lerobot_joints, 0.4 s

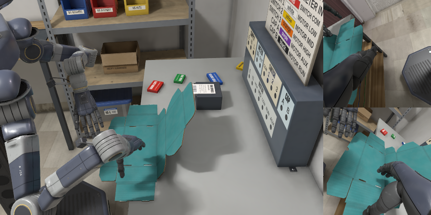R joints 83 48 -57 106 87 -102 -49, 377 -302 879, 4 7 -100, 47 88 8, 96, tips 15 -10 123, 21 104 124, 4 105 125, -12 106 122, -28 104 103. L joints 29 60 -89 129 62 -83 15, 245 0 837, -7 18 -98, -17 97 19, 28, tips 55 -104 75, 26 -140 101, 4 -153 102, -17 -145 97, -39 -123 85. Torso joints 485. Base. Camera 340 -991 1614, 18 77 -61, 96 -26 -4
{"right_j1.pos": 83.0, "right_j2.pos": 47.6, "right_j3.pos": -57.2, "right_j4.pos": 106.3, "right_j5.pos": 87.1, "right_j6.pos": -101.5, "right_j7.pos": -49.4, "right_grip.pos": 100, "right_thumb_x.pos": 15.3, "right_thumb_y.pos": -10.2, "right_thumb_z.pos": 123.4, "right_index_x.pos": 21.2, "right_index_y.pos": 103.6, "right_index_z.pos": 124.4, "right_middle_x.pos": 4.1, "right_middle_y.pos": 105.3, "right_middle_z.pos": 125.4, "right_ring_x.pos": -12.5, "right_ring_y.pos": 105.5, "right_ring_z.pos": 122.1, "right_little_x.pos": -28.1, "right_little_y.pos": 103.9, "right_little_z.pos": 102.5, "left_j1.pos": 29.2, "left_j2.pos": 60.4, "left_j3.pos": -88.7, "left_j4.pos": 128.7, "left_j5.pos": 61.7, "left_j6.pos": -83.4, "left_j7.pos": 15.4, "left_grip.pos": 29, "left_thumb_x.pos": 55.1, "left_thumb_y.pos": -103.6, "left_thumb_z.pos": 74.6, "left_index_x.pos": 26.2, "left_index_y.pos": -140.2, "left_index_z.pos": 101.1, "left_middle_x.pos": 4.3, "left_middle_y.pos": -153.3, "left_middle_z.pos": 102.0, "left_ring_x.pos": -17.4, "left_ring_y.pos": -144.5, "left_ring_z.pos": 97.3, "left_little_x.pos": -39.4, "left_little_y.pos": -122.7, "left_little_z.pos": 85.2, "t1.pos": 485.0, "forward.pos": 0.0, "left.pos": 0.0, "turn_left.pos": 0.0}

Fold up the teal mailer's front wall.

{"right_j1.pos": 65.1, "right_j2.pos": 53.5, "right_j3.pos": -59.7, "right_j4.pos": 102.3, "right_j5.pos": 84.0, "right_j6.pos": -95.3, "right_j7.pos": -43.3, "right_grip.pos": 84, "right_thumb_x.pos": 15.4, "right_thumb_y.pos": -2.1, "right_thumb_z.pos": 124.8, "right_index_x.pos": 21.1, "right_index_y.pos": 95.2, "right_index_z.pos": 125.7, "right_middle_x.pos": 4.2, "right_middle_y.pos": 95.0, "right_middle_z.pos": 125.5, "right_ring_x.pos": -12.5, "right_ring_y.pos": 95.8, "right_ring_z.pos": 122.0, "right_little_x.pos": -28.1, "right_little_y.pos": 99.7, "right_little_z.pos": 104.6, "left_j1.pos": 36.7, "left_j2.pos": 55.4, "left_j3.pos": -100.9, "left_j4.pos": 127.0, "left_j5.pos": 52.8, "left_j6.pos": -76.4, "left_j7.pos": 9.5, "left_grip.pos": 29, "left_thumb_x.pos": 55.2, "left_thumb_y.pos": -103.8, "left_thumb_z.pos": 74.5, "left_index_x.pos": 26.3, "left_index_y.pos": -143.0, "left_index_z.pos": 97.2, "left_middle_x.pos": 4.4, "left_middle_y.pos": -153.2, "left_middle_z.pos": 102.0, "left_ring_x.pos": -17.7, "left_ring_y.pos": -144.4, "left_ring_z.pos": 97.3, "left_little_x.pos": -39.3, "left_little_y.pos": -122.7, "left_little_z.pos": 85.2, "t1.pos": 484.4, "forward.pos": 0.0, "left.pos": 0.1, "turn_left.pos": 0.0}
